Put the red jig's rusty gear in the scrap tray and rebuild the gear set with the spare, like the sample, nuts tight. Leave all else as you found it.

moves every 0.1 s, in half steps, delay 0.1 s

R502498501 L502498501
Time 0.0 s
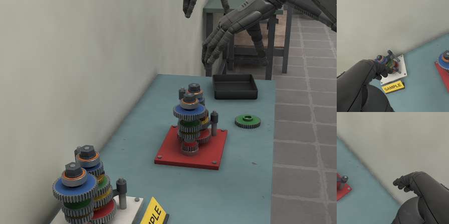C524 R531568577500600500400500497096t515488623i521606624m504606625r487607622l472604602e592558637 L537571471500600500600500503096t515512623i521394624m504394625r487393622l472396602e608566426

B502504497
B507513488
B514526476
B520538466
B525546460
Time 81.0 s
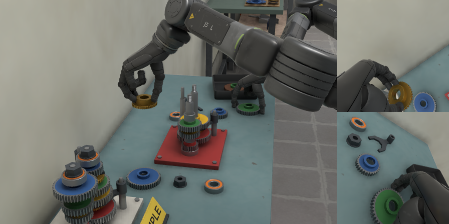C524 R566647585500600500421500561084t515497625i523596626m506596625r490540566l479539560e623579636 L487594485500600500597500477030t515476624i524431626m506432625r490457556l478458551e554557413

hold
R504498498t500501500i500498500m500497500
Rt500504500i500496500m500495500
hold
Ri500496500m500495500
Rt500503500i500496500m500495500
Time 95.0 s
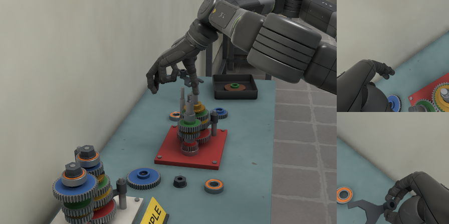C524 R513617594500600500402500518013t515533624i525561626m506561625r490540559l479541553e607569628 L504602509500600500598500478089t515505625i524401626m507401626r490460565l479461560e550552427

R499434412500502500500 L439546415e507538448
R500450403500502500500 L446562422499502502500e504540458
R499460397500502500500 L453576433e501544466
R499470394500502500500i497489496r499502499 L467592451500500500500e495546474
R499476394500502500500 L478596466
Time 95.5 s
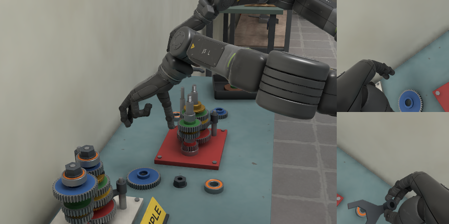C524 R512602572500600500402500520013t515533624i525561626m506561625r490541557l478541551e598560618 L488616489500600500597500477089t515505625i524401626m507401626r490460566l479461560e551563414

R499482394e453468433 L490584480
R500482400498502499500 L496560492
R501484421 L501532498
R502488444500502500500
R502494474
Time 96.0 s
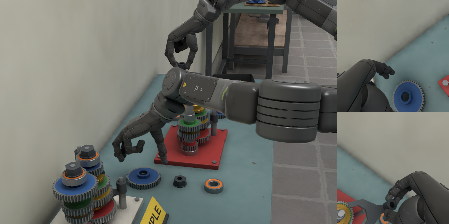C524 R511598547500600500402500522013t515533624i524561626m506561625r490543556l478542551e587553603 L485635484500600500597500477089t515505625i524401626m507401626r490460566l479461560e550571412

R502496491
hold
hold
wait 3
R505498504 L502496504
hold
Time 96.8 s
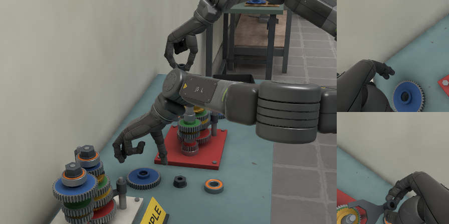C524 R511597544500600500403500522013t515533624i524561626m506561625r490543556l478542551e585552600 L485635484500600500597500478089t515505625i524401626m507401626r490460566l479461560e550571412

hold
hold
hold
R504514501494506505500 L503512500
R507532500488512509500 L501528498
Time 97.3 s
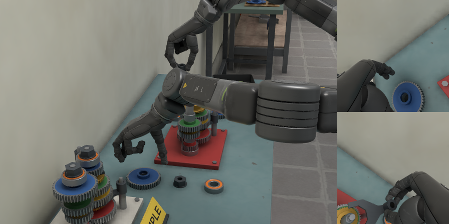C524 R511597544500600500403500523013t515533624i524561626m506561625r490543556l478542551e586552600 L485635485500600500597500478089t515505625i524401626m507401626r490460566l479461560e550571412

R506548502490512507500 L500542500
R503552502 L502546501
R502550501 L502542501e493514510
R503544500 L503532500
R504524501 L502516501
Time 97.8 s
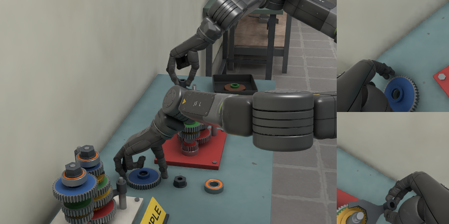C524 R511609544496600495404497529013t515533624i524561626m506561625r490543556l478542551e585557603 L485645484500600500597500478089t515505625i524401626m507401626r490460566l479461560e549576413

Ri498488495m500493497
hold
hold
R503500500
R503502500500498500500
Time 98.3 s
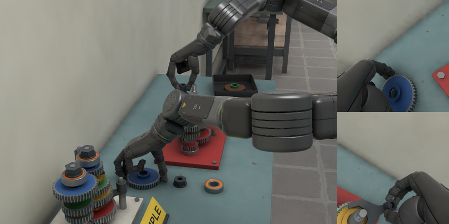C524 R511612544496600495404497529013t514533624i524561625m506561625r490543556l478542551e585559604 L485647484500600500597500478089t515505625i524401626m507401626r490460566l479461560e548576413

R503504500500494500500
R502504501500492500500
R502502501500498500500
R503500502500506500500
R503500500500512500500
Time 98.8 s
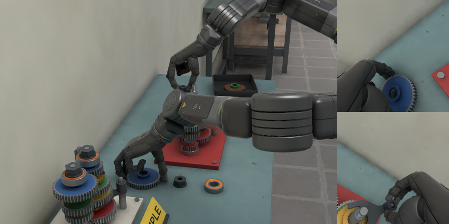C524 R511613544496600495403498526013t514533624i524560625m506561625r490543556l478542551e585560604 L485647484500600500597500478089t515505625i524401626m507401626r490460566l479461560e548576413

R503500500500510500500
R503504500500502500500t504519494
R503506502500494500500
R503510502
R502510501
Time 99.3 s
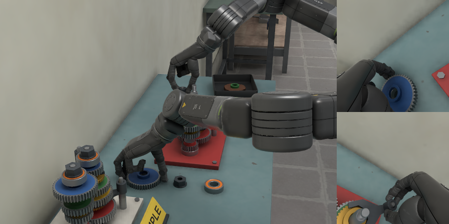C524 R511614544496600495404498529013t515533624i524561625m506561625r490543556l478542551e584560603 L485647484500600500597500478089t515505625i524401626m507401626r490460566l479461560e548576413

R503506500
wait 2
Rt502514496i498490497m500494499 Lt500498500i500501500m500502500
Rt501505499i499497499m500498500 Lt500496500i500503500m500504500
Rt500499500i500501500m500501500 Lm500504500
R503496500t500499500i500501500m500501499 Lt500496500i500503500m500504500
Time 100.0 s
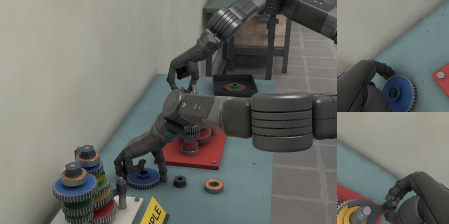C524 R511616544496600495404498528014t515532624i524561625m506562625r490543556l478542551e584561604 L485647484500600500597500478086t515504625i524402626m506403626r490460566l479461560e548576413

Rt500498500i500502500m500502499 Lt500496500i500503500m500505500
R502496501t500498500i500502500m500502500
R502496501t500494500i500506500m500506500r500499501l500499501 Lt500499500i500502500m500505500
R502492501t500489500i500510500m500511500r500497503l501498503 Lt500502500i500502500m500499500
R503472502t500485500i500515500m500516500r500498506l501498505
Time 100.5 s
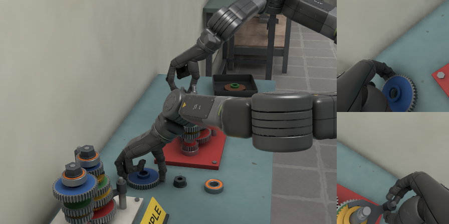C524 R511615544496600495404498528024t515528625i524567626m506567625r490542557l478541551e584561604 L485647484500600500597500478078t515500625i524407626m506408626r490460566l479461560e548576413

R503448502t500483500i500517500m500517501r500499504 Li500502500
R505418504r500500503 Li500502500
R512406511r500500502l500500502 L504494501t500494501i499501500m500503500
R534436538501504498500r500500502 L504476501t500479501i499508501m500510499r500499498l500500498
R558484566504506498500r500500502l500500502e549490551 L503452502t501465498i499515500m499517498r500500497l501500497
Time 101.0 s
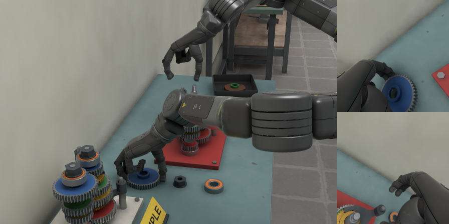C524 R512601544496600495404498528061t515510625i524585626m506585626r490540562l479539556e586555604 L485647484500600500597500478079t515501625i524408626m506407626r490460566l479461560e548576413

R571520583504508498500r500500502e558506566 L502420504t501462496i499519500m499519497
R574536585502508497500r500500502l500500502e563516569 L505400506t502470493i499517498m500516497r500500497l501499497
R571546583504510495500r500500502 L510388510t503473488i499523494m500523495r500500497
R565554576504510495500l501500501 L516388515t499508502i501503499m501499502r500500503l500500503
R558570566504508495500 L528394523t498513505i501501501m500499503e509452512
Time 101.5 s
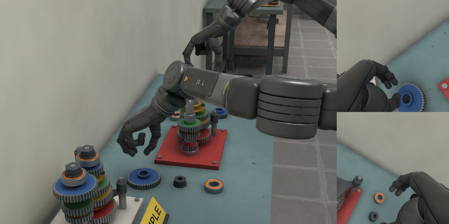C524 R528605563498600498406499535062t515509625i524585626m506586626r490540565l478539559e601556619 L486628485500600500597500478010t517457619i522432624m506432622r490460562l479460556e550569412

R550584557502506497500 L536400532t497515507i501497503m500498504e510446517
R539596544 L547408545m500502501
R527598530 L555420553t500498501i500504500m500504500
R516584515 L565438561t500496500i500505500m500505500
R508560506 L573452567t500496500i500505500
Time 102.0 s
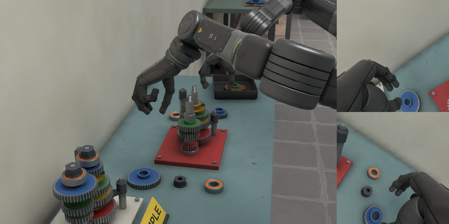C524 R539627576500600499408500539062t515509625i524585626m506586626r490540566l479539559e611568629 L495604494500600500597500478018t515468624i523435625m506433625r490460566l479461560e553557416

R503530500 L575468571t500496500i500505500m500504500e499462549
R503510500 L574482568t500497500i500505500m500505500e499464552
L558498553t500497500i500505500m500505500
R501498498 L539510534500500500500t500496500i500505500m500505500
L519510514i500506500m500505500
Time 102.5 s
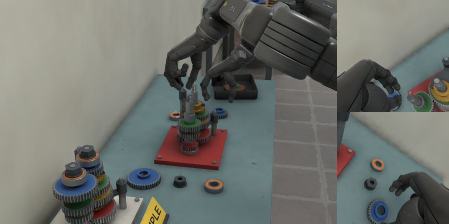C524 R540635577500600499408500539062t515509625i524585626m506586626r490540566l479539559e611572630 L513598512500600500597500478004t515462624i523443626m506442625r490460566l479461560e552548428

L506504502t500496500i500506500m500505500
Lt500497500m500505500
Lt500495499i499504499m500503499
Lt502480492i497511495m499509495r500500498l500500498
Lt504468484i496516492m499514492r500500497
